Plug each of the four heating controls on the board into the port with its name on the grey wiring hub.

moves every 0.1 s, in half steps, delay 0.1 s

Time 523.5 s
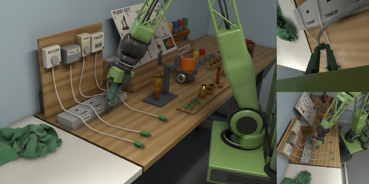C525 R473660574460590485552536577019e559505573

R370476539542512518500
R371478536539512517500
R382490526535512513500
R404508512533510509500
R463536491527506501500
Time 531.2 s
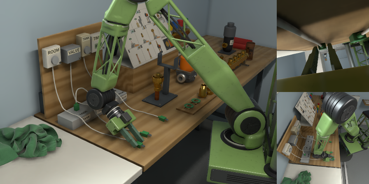C525 R511685529565559452559500580023e503537560

hold
hold
hold
hold
R498484501501500506500
R495466504502500514500
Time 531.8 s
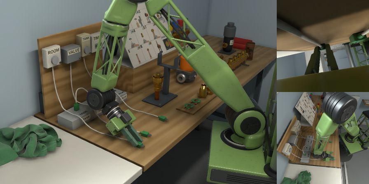C525 R510685529565559452559500580019e503537560

R490450511505500529500
R482444517505500540500
R473442532509504547500
R462448551510508550500
R454456572514512553500
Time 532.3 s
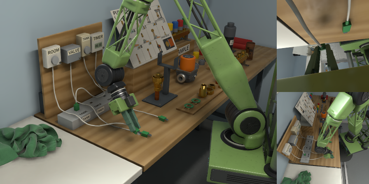C525 R505671534541579455558515580019e527520562

R445468594520514557500
R437480611527514558500
R435486621533514555500
R435486625538512553500
R436486632543510550500
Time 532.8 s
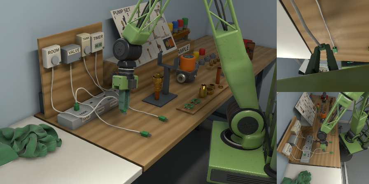C525 R490664562491596472556528578019e555506571

R435484634546510547500
R436480638548510542500
R439480639547510535500
R442480640547512531500
R449498627543510522500
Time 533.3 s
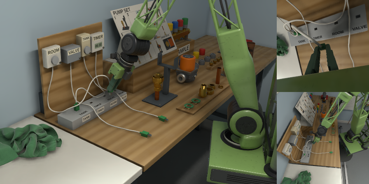C525 R473658598455588513554516583019e562504575

R461530602536508510500
R472550568523506502500
R487554533512502497500
R497540508504500494500
R500522500
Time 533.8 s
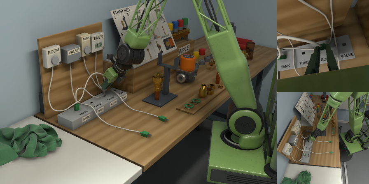C525 R466667618451580534558500582019e546511582

hold
R500502500
hold
hold
hold
R503506496
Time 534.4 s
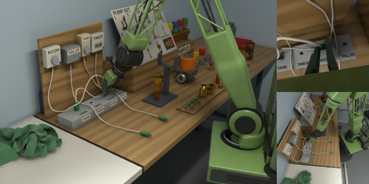C525 R466668618452581534558499582019e543512583

R506512493
R505514496501502502500
R502512499
R496508502500500500500
R494502505
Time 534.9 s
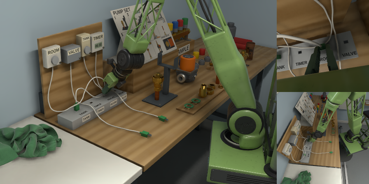C525 R466671617452580535558500581019e541514583

R489500510
R484500512
R478500515
R475500516
R475500518
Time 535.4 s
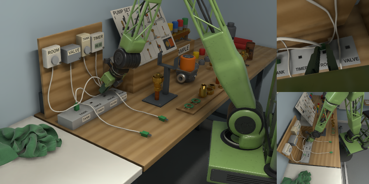C525 R462671620452581535558499581019e539515585

R479500516
R494496505
R511496490
R526494481
R530496479
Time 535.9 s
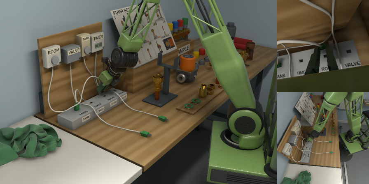C525 R461671621452580535558499581019e538515585

R525500482
R516502488
R508506494
R504508498
R500512500
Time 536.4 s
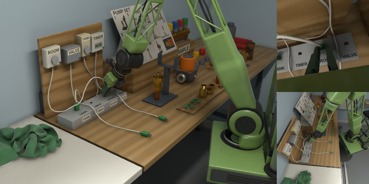C525 R466671617452580535558500581019e540514583

R500512500
R498514501
R498520501
R498524501
R498526501
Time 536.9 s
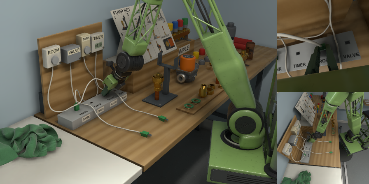C525 R466674617451580535558500581019e537515584

R498524501
R500518500
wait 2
R500510500
R500504500
R500500500
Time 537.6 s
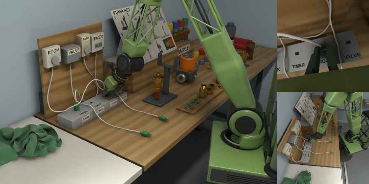C525 R466675617451580535558499581019e536516584

R500498500
hold
hold
hold
R500498500500500500515
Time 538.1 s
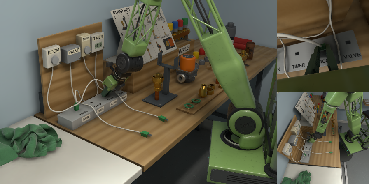C525 R466675617452580535558500581019e536516584

hold
hold
hold
R503492496
R509478491501500502500
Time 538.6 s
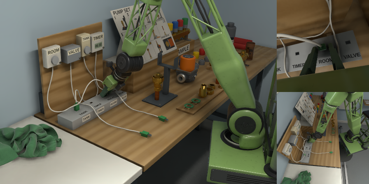C525 R466675617452580535558499581034e536516584

R519456484500498504500
R529436478497498508500
R540426464489498505500
R550428446476496496500
R557444429465494487500
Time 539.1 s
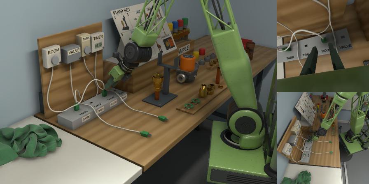C525 R473660610449580530557506582034e554507579

R562474410459492477500
R560506397453488467500
R558522398455488459500
R556526403457488456500
R554526408460486452500
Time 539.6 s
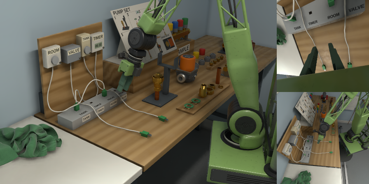C525 R489657586471595493554523581034e571501574

R554524413463486449500
R554522417468486446500
R554522422474484444500
R556520425477482442500
R553520429482482442500
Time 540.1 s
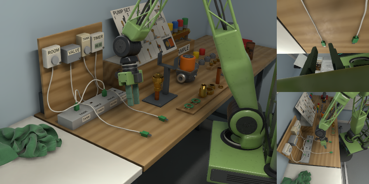C525 R504663563519592465554520582034e555506575

R550526437486484441500
R544532447486484442500
R531540463489488448500
R523542478491492458500
R513540490496496473500
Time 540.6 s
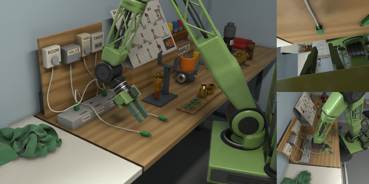C525 R515671550564566461549504587034e525521571

R506530495498500486500
R504516498499500494500
hold
hold
hold
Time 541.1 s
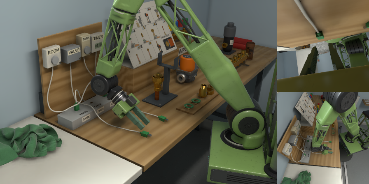C525 R517676549571559461548500588034e512530571

hold
R502514499
R501528497
R501534497
R504530498
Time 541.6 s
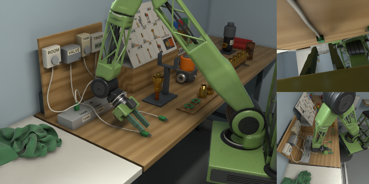C525 R517680549571559461548500588034e509532571

R502526499
R500520500500500500466
R502510499
hold
R500500500
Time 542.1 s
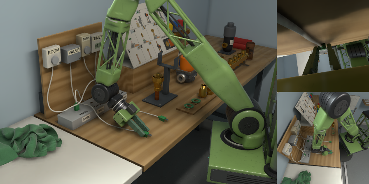C525 R517685548571559461548500588020e504537571

hold
hold
hold
hold
R498484501501500506500
R495468503502500514500
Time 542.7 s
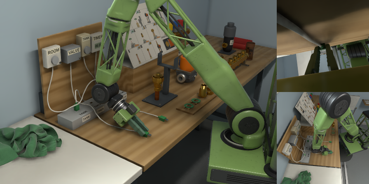C525 R517685548571559461548500588019e504537571

R491452509504500527500
R483446517506502537500
R477444531510504544500
R464448546513508547500
R453456564514512549500
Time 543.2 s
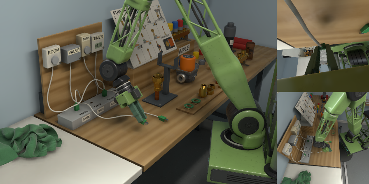C525 R512672553548580464548510587019e528519571

R444466588518514553500
R435476607524516555500
R430482619527516554500
R428484624531516552500
R429484628534514550500
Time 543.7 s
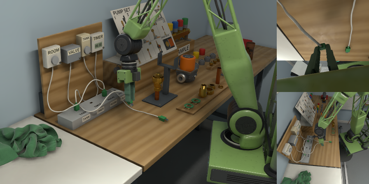C525 R496664580501598478553518583019e556506577

R432480629535512547500
R432478629538512544500
R432478629538512540500
R434476628537512538500
R441482629536512534500
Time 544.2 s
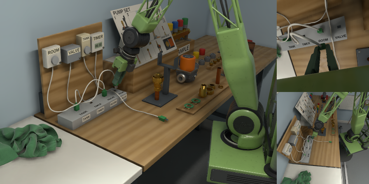C525 R478658614461592511556513582019e564504582

R456498622534510526500
R480520595529508515500
R519544535520502504500
R539558489512498497500
R532556478503498492500
